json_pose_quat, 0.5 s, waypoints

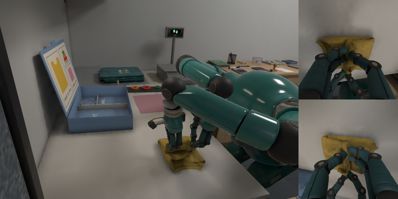R 445 155 820, 14 -18 -97, -1 98 -19, 0, tips 0 -10 145, 12 7 145, -12 5 147. L 534 148 823, -14 -18 -97, 1 -98 18, 0, tips 0 9 146, 12 -8 146, -12 -7 147. Base. Camera 777 671 1243, -25 -88 -40, -97 26 4
{"right": {"position": [0.445, 0.155, 0.820], "rotation": [0.069, -0.011, 0.993, -0.093], "gripper": 0.000, "thumb": [0.000, -0.010, 0.145], "index": [0.012, 0.007, 0.145], "middle": [-0.012, 0.005, 0.147]}, "left": {"position": [0.534, 0.148, 0.823], "rotation": [0.091, 0.993, -0.004, -0.071], "gripper": 0.000, "thumb": [0.000, 0.009, 0.146], "index": [0.012, -0.008, 0.146], "middle": [-0.012, -0.007, 0.147]}, "base": [0.000, 0.000, 0.000]}

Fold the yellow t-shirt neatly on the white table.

{"right": {"position": [0.445, 0.167, 0.805], "rotation": [0.068, -0.011, 0.992, -0.103], "thumb": [0.000, 0.022, 0.125], "index": [0.012, -0.013, 0.134], "middle": [-0.012, -0.020, 0.132]}, "left": {"position": [0.534, 0.161, 0.809], "rotation": [0.099, 0.993, -0.004, -0.070], "thumb": [0.000, -0.023, 0.125], "index": [0.012, 0.015, 0.134], "middle": [-0.012, 0.019, 0.132]}}
